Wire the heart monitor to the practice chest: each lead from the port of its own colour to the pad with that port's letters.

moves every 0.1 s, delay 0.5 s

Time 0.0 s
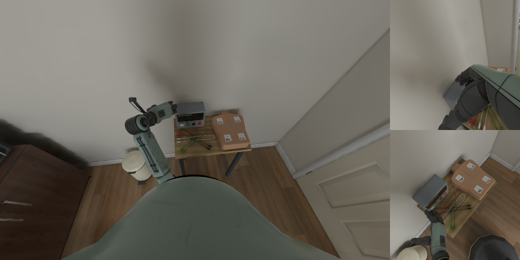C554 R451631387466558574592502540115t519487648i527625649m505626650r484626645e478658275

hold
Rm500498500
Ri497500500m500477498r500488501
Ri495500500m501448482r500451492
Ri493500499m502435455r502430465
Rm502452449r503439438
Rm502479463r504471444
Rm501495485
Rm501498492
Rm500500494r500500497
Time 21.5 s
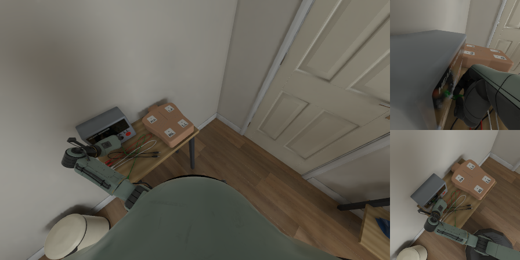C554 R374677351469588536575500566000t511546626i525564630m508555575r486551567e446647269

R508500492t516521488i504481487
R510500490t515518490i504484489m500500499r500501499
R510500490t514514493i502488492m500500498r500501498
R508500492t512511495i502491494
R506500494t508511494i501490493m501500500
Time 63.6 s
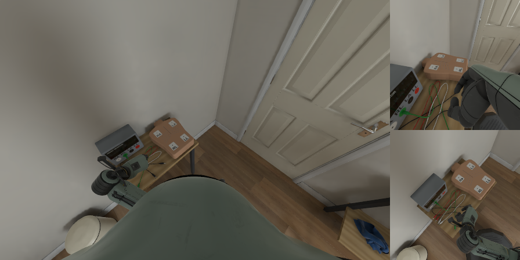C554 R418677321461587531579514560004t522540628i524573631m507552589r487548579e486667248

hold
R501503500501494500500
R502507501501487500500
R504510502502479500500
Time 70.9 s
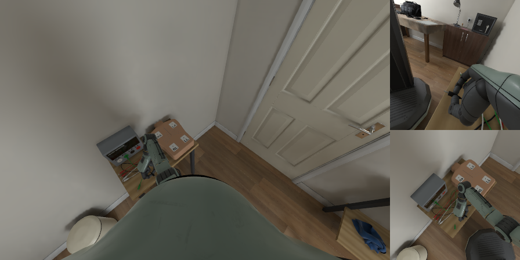C554 R427727320527593477429503430000t522544628i526568631m508554576r487552567e472651288

R492497509498527499500t504522486i500479486
R492497509498526499500t504524484i502477484
R491498510498526500500t505524484
R490499510498527500500
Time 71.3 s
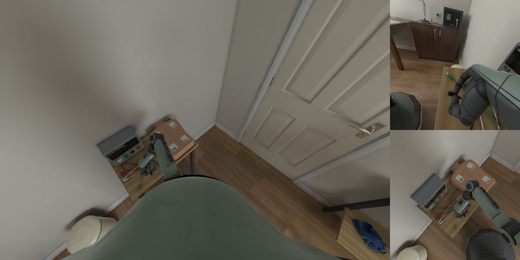C554 R425724322516592464407502465000t523544628i528567631m508554576r487552567e479655284

R489499510498527499500
R488500511498527499500
R488500511498527499500
R488500511498527499500
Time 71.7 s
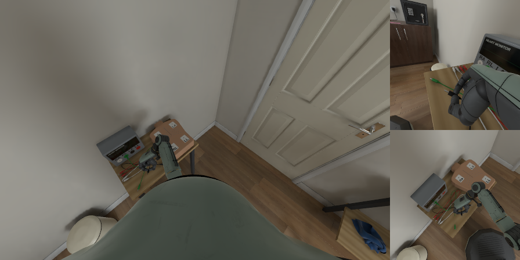C554 R421722326501590457400504505000t523545628i525567631m508554576r487552567e484659277

R487501512499527499500
R486502511499527499500
R486502511498527499500
R486501511498526499500
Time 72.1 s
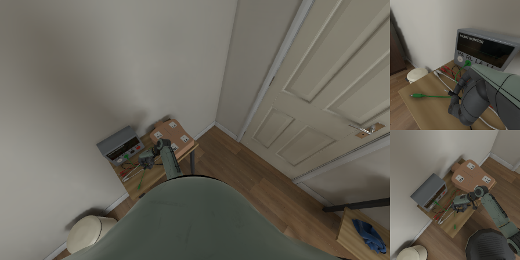C554 R415722331484588456411506545000t523545628i525567631m508554576r487552567e487662269

R487502510499525498500
R487502510499525498500
R487502509498524499500
R488502509498523499500
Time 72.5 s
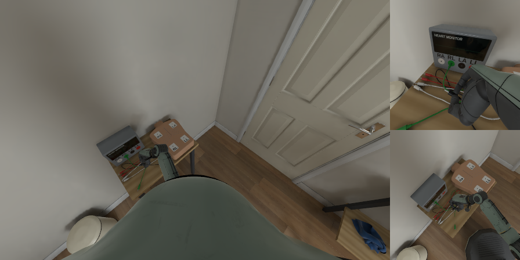C554 R408722337468587463437510577000t523545628i525567631m508554576r487552567e489664262

R488502509499523499500
R488502508499522499500
R489502507498522499500
R490502508498524499500
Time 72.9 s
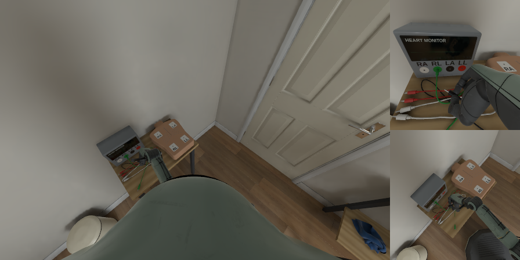C554 R402723342458587475472514595000t523545628i525567631m508554576r487552567e488665258

R489502508498525499500
R489502507498525499500
R490502507498526499500
R491502506498524499500
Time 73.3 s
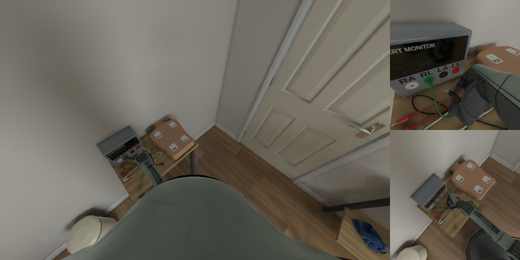C554 R397724346452587488506517598000t523545628i525567631m508554576r487552567e484664259

R493501505498520499500
R495501503498516499500
R497500502499511499500
R498500501499507499500t503521488i504480486r500500499
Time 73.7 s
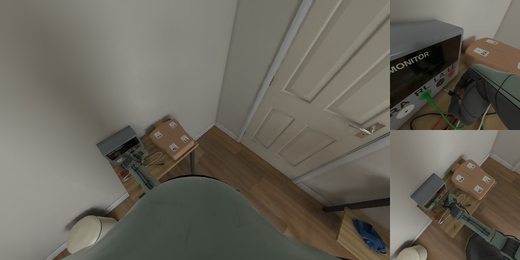C554 R392725351452587504543519588000t523545628i525567631m508554576r487552567e476662263

R499500500499504500500t502517491i503483489m500501498r499501498
R499500500500502500500t502513494i503487492
Rt502510495i502489493r500500499
Rm500500501
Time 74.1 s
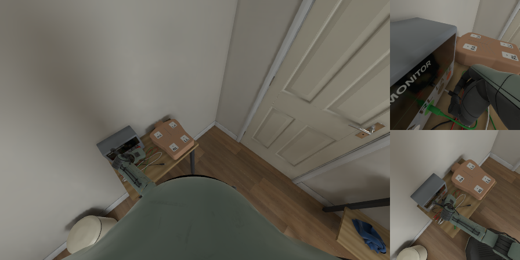C554 R389725353455588515566521572000t523545628i525567631m508554576r487552567e466657267

hold
Rr500500501
hold
hold
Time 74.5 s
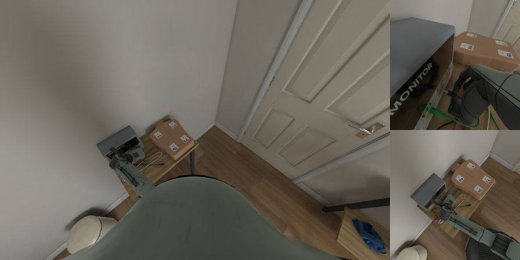C554 R389725353457589518570521568000t523544629i530567631m508555574r486553566e463656269

hold
R499502503
R497503505
R497502504
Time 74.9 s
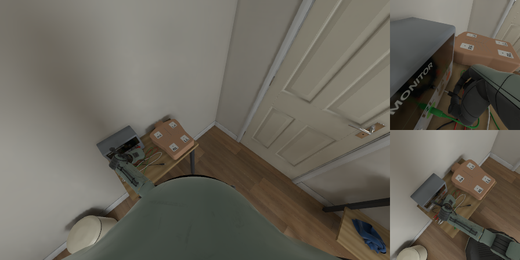C554 R389725353457589517570521568000t523544629i526568631m508555575r486552566e463656269

R497500504
R497498504
R497498503499500500500
Rt502512494i501488493r500499501
Rt503515492i502486491
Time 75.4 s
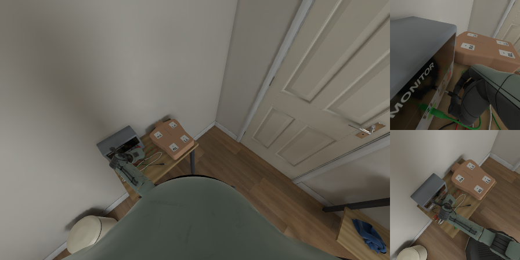C554 R388726354457589517570521568000t523544629i526568631m508555575r486553567e461655270

Rt504517490i503483489
R499499501t504520488i504481487
Rt505522487i505479486
R499498502499500499500t505524485i505477484
